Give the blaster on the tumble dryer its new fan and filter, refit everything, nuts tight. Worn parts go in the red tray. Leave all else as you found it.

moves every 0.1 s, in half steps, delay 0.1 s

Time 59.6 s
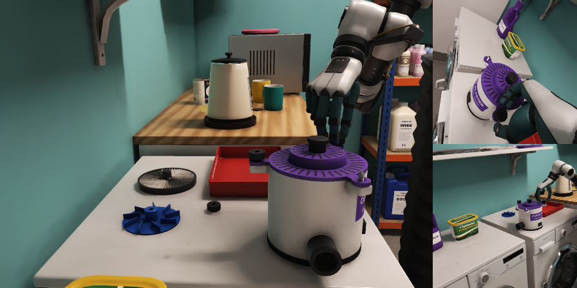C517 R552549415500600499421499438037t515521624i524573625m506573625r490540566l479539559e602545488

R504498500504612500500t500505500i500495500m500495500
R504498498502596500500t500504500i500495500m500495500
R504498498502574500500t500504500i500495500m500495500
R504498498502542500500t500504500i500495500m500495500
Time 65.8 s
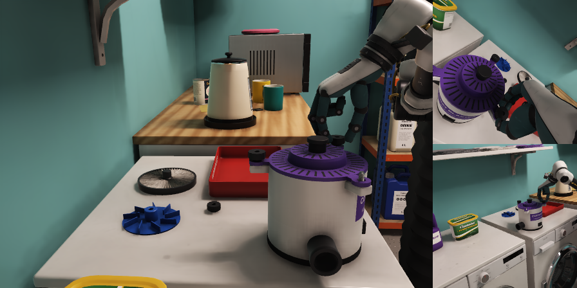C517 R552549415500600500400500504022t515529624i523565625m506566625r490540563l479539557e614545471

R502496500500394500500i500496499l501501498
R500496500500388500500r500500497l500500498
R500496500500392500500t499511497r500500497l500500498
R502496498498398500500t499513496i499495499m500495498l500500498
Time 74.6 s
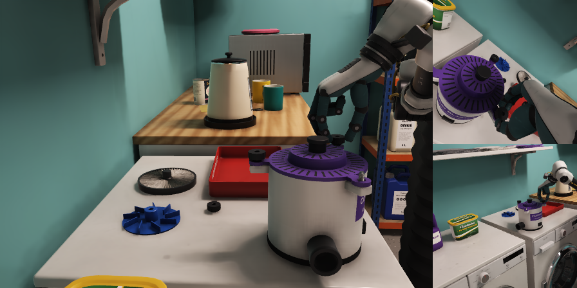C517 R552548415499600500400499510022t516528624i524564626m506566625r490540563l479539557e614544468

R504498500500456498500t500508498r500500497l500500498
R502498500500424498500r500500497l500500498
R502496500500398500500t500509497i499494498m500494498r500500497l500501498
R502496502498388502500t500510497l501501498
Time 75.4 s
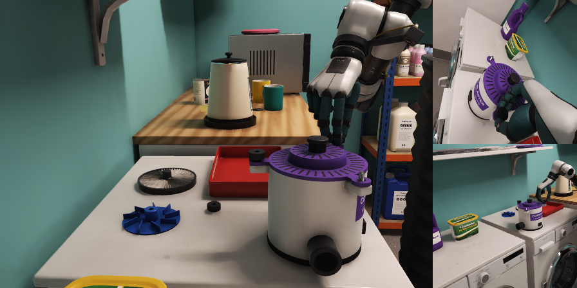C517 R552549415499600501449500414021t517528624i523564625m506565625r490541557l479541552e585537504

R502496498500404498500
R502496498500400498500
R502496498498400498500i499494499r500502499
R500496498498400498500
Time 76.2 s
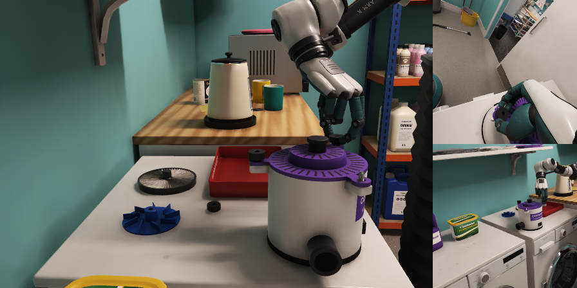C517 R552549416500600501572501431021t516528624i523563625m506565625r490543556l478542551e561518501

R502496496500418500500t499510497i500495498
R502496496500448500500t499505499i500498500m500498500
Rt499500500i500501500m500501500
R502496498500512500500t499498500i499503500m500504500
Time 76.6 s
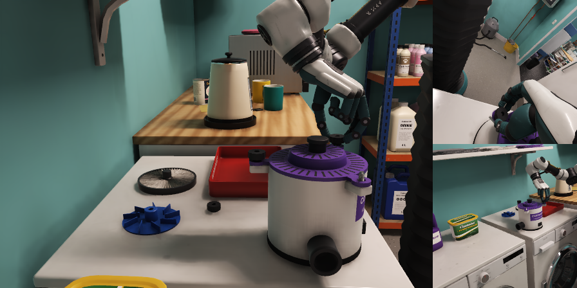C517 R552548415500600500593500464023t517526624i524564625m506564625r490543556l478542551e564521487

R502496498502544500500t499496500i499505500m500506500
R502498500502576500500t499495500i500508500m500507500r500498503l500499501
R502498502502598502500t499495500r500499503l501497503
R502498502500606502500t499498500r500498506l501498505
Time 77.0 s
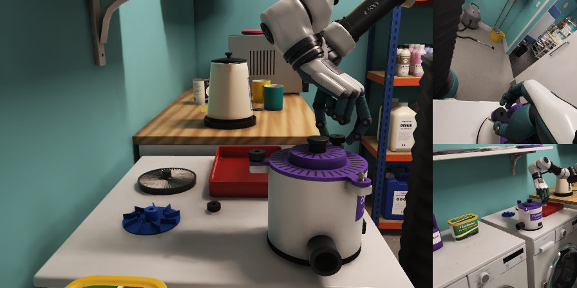C517 R552549415500600501571501429036t516521624i523571625m506572625r490542558l478540553e561518501

R504496500498606502500r500500504l500499503
R504496498498602500500r500500502l500500502
R504496498498602500500r500500502l500500502
R502498496498602500500
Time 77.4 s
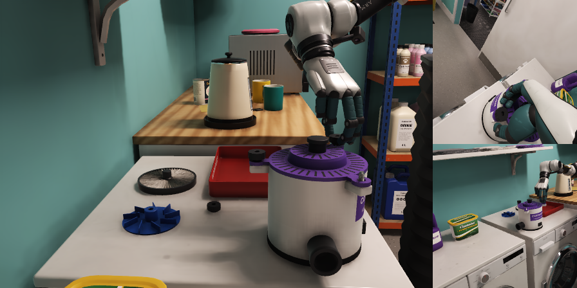C517 R552548416500600501510501401037t515520624i523573625m506573625r490541562l478539557e562515516

R502498496500602502500r500500502
R502498496500598502500r500500502l501500502
R502498498500596502500
R500500498502598500500
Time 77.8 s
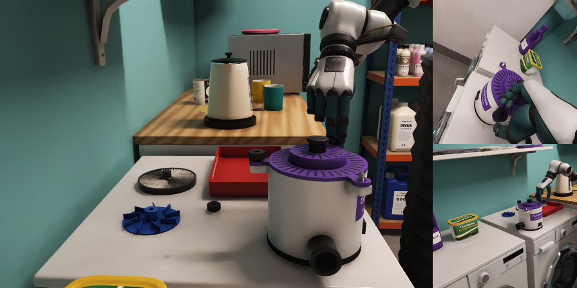C517 R552548415500600499448499415037t515520624i523573625m506573625r490541565l479539559e584537505

R502500498502600500500r500499501
R504500498504604500500t500505500i500496500m500496500
R504500500504610500500
R504498500504608500500t500505500i500496500m500496500
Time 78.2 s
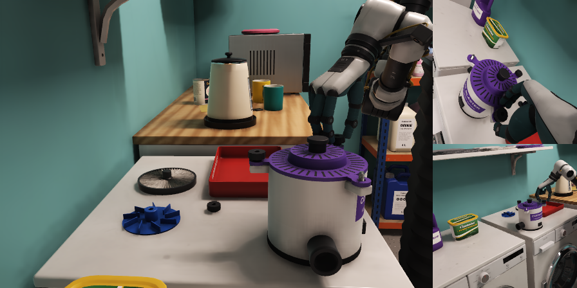C517 R552548415500600499406500466031t515524624i523570625m506570625r490540566l479539559e608546480

R504498498502592500500t500504500i500496500m500496500
R504498498502564500500t500504500i500496500m500496500
R504498498502532500500t500504500i500496500m500496500
R504498500t500499500i500496500m500501500
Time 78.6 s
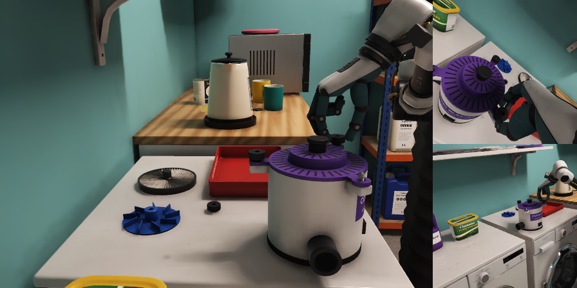C517 R552548415499600500401499512024t515527625i523565625m506566625r490540566l479539559e614544468

Rt500501500i501500500m500499500
Rt501507498i500498499m500497499
Rt501512497i499496498m500494498r500500497l500500498
Rt501509498i499496499m500495499
R502498500500484500500t501509498i499495499m500495498r500500497l501500497
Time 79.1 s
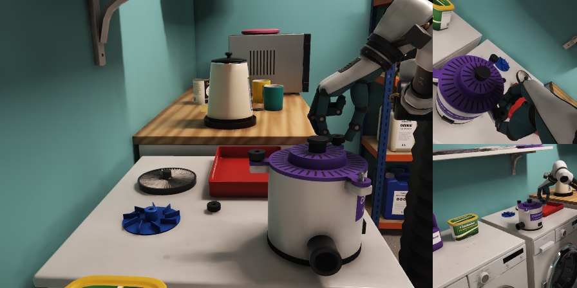C517 R552548415499600500401499513022t515529624i524565625m506566625r490540564l479539558e614544467

R502496500500450498500r500500497
R502498500500418498500r500500497l501501497
R502496500500398500500r500500497
R502496500500392502500
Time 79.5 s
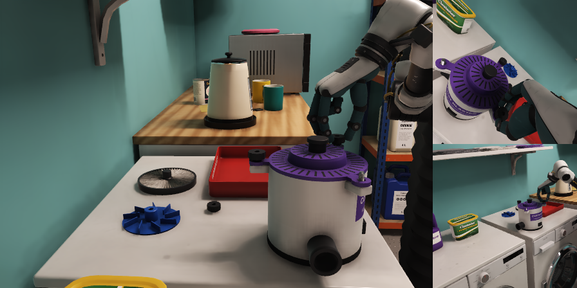C517 R552548415500600500403501477021t516529624i523564625m506566625r490540561l479540555e609546478

R502496500498394502500t500510498r500501497l500500498
R500496500498400500500t500512497m500495499l500500498
R502496498500402498500t499514496i499495498m500495498
R502496498500404498500l500501499
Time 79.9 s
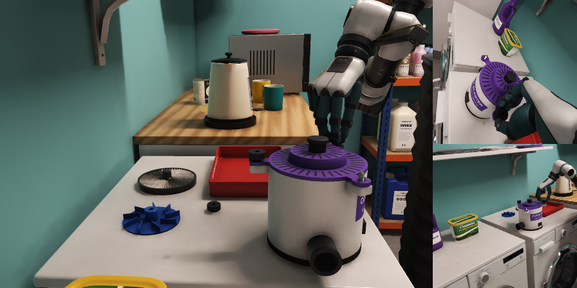C517 R552548415499600500440500420021t516528624i523564625m506565625r490541558l479540552e585538503

R502496498500426498500t500506498i500497499m500497499
R502496498498460498500t500499500i500500501m500501500l500500501
R502498496498510500500t500497500i500502500m500502500r500500501
R502498496498554500500t500495500i500504500m500504500
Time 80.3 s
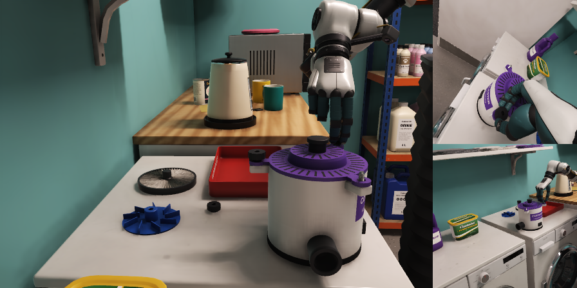C517 R552548415500600500477500403024t516527624i524565625m506566625r490541557l479540552e572526513

R502498496500582500500t499493500i500508500m500507500r500500502l500500502
R502496498500594500500i500506500m500505500r500499504l500499504
R500498498502598500500t499505500i500496500m500495500r500499507l500499506
R500500498502606500500t499506500i500495500m500495500
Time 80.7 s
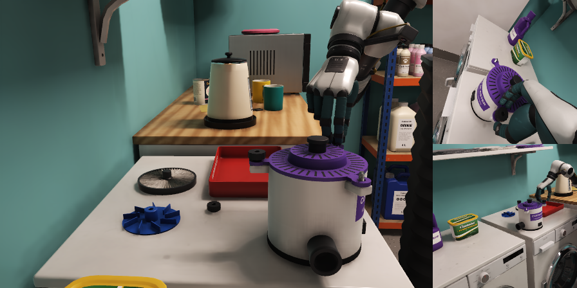C517 R552548415500600499432500427036t516521624i524572625m506572625r491540561l478540556e596543494

R502498498502610500500t500506500i500495500m500495500
R504498500502610502500t500505500i500495500m500495500
R504496500502602502500t500499500i500495500
R502496500502574502500i500498500m500501500
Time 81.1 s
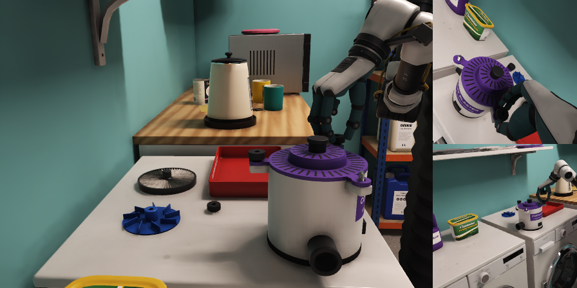C517 R552548415500600499401500488023t515528625i524565626m507567626r491540565l478539559e613545472

R502496500502538500500t501505498m500497498
R504498502502512500500t501511497i499496498m499494497r500501498l501500498
Rt501514496i499494498m499492497r500500497
R504496502t500509498i499496498m499494498l501500497
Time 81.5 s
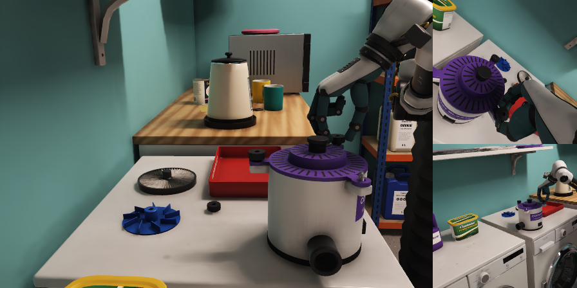C517 R552548415500600500401500512021t515529623i524564625m506567625r491541564l479539558e614544467

Rt500510498i499495499m500493498r499500497
R502496502500496500500t500512497i499494498m500492497l500500498
R502496502500488500500r500500497l500500498
R502496502500472500500l500501498
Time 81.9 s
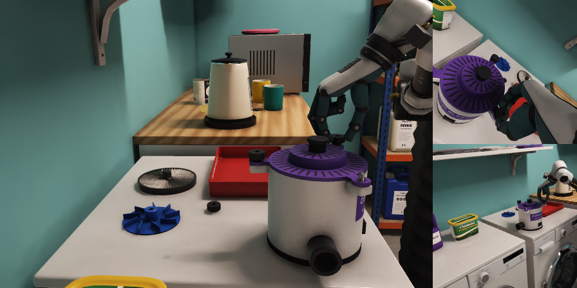C517 R552548415500600500401500511020t515530624i524564625m506567625r490540561l479539555e614544468

R502496502500450500500m500492498r500501497l501501498
R502496502500418500500
R502496502500396502500i499495499m500493498r500501498l500501498
R502496502500390502500
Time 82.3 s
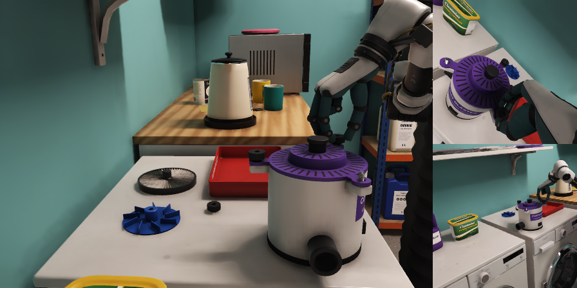C517 R552548415501600500404501472020t516529624i524563625m507566625r490541558l479540553e608546480

R500496502500394502500
R500496500500400500500t498513497r499501499l500501499
R502496500500404500500
R502496500498406498500
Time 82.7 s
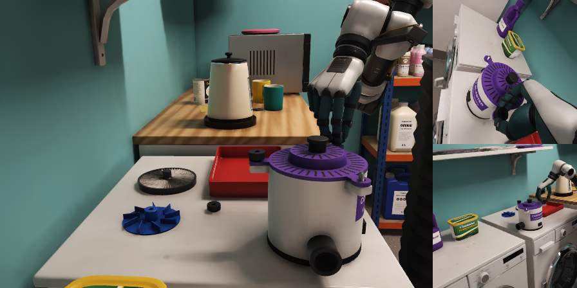C517 R552548415499600501444500417020t517529624i524563625m507565625r490542557l478542551e583537504

R502496498498404498500t496513496r500501499
R502496498500400498500
R500496498500406498500
R500496496498422498500
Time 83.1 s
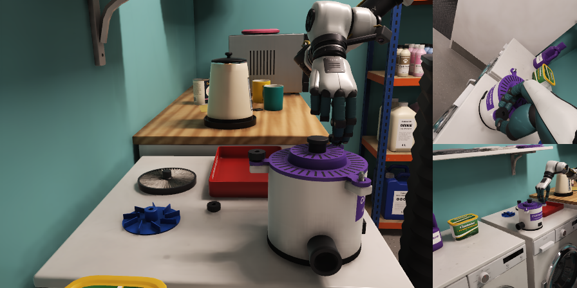C517 R552548416499600501505501400020t515529624i524563625m507566625r490543556l478542551e563515515

R500494496498446498500
R500492496498474500500
R500490496
R500492496
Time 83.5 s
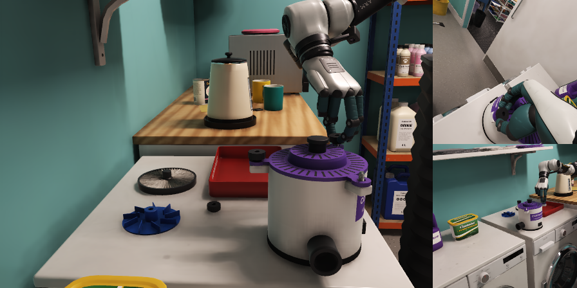C517 R552548416500600500535500406020t514529624i524563625m507566625r490543556l478542551e560512514

R500494496500500500500t500511497i500497499m499494497
Rt500509498i500498500m499494498
Rt500511497i500497499
Rt500513496m500493497
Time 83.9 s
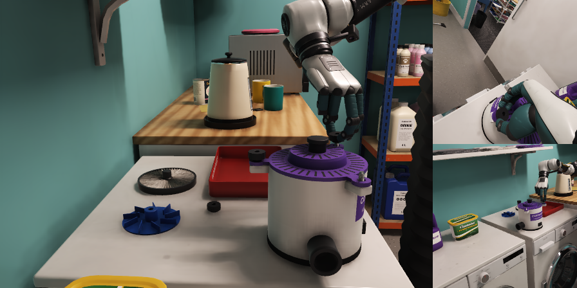C517 R552547416500600500535500406021t514529624i524563625m506566625r490543556l478542551e560512513

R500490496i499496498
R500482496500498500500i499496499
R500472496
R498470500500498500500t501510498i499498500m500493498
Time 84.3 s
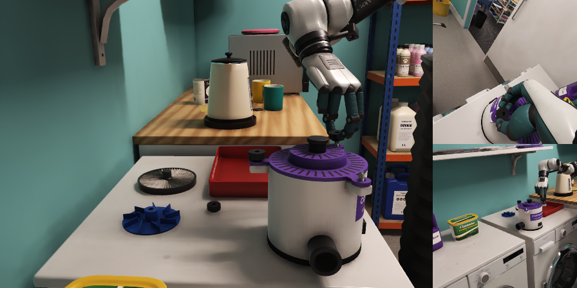C517 R552546415500600500536500407020t514530624i524562625m506567625r490543556l478542551e558511513

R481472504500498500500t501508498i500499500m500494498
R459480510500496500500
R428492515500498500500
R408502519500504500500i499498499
